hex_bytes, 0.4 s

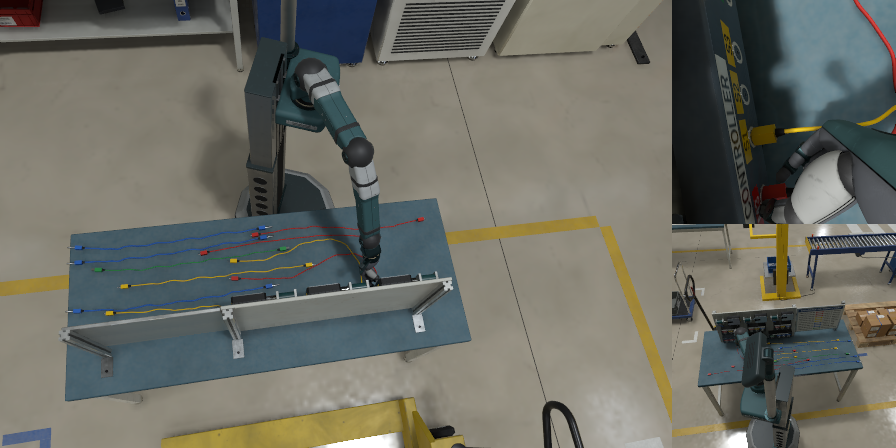R 369 1846 487, 57 44 -70, -41 89 22, 12, tips 15 28 125, 16 67 125, 6 43 73. Base. Camera 2802, 10 92 37, 99 -11 0

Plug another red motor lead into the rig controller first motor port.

7A478B53F8886F75F1FFB7DD8817DC8067BF7ED7FE8047F0800800800
